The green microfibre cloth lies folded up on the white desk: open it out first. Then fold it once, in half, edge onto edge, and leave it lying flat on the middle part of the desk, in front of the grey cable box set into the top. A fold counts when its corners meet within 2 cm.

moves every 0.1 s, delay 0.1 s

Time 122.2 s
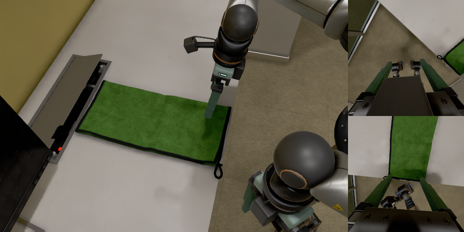C552 R523661388485599503523500597080e551618453 L540649305500600500449500586080e601600269

R500492503
R500498501
hold
hold
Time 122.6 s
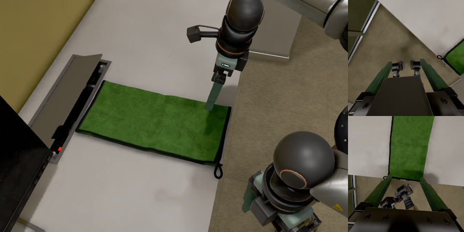C552 R523658390484599504523500597080e552617453 L540649305500600500449500586080e601600269

hold
hold
hold
hold
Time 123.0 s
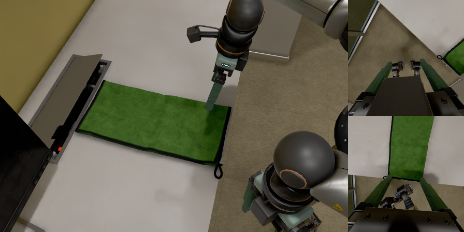C552 R523658390484599504523500597080e552617453 L540649305500600500449500586080e601600269

hold
hold
hold
hold
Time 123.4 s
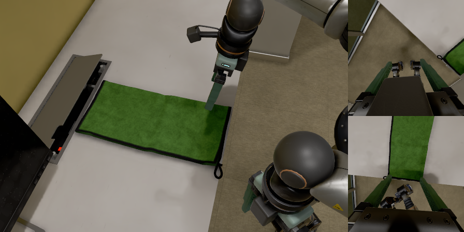C552 R523658390484599504523500597080e552617453 L540649305500600500449500586080e601600269

done
